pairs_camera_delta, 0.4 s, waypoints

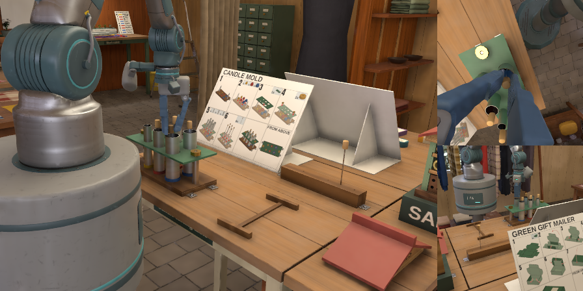R -141 -45 1187, -2 95 31, -100 0 -6, 14. Base. Camera 522, 3 -94 -33

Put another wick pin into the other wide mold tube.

position x=+0 y=+0 z=+0 rotation rx=-0.1 ry=+0.0 rz=+0.1 grip=+12 | base forward=+0 left=+0 turn_left=+0.0
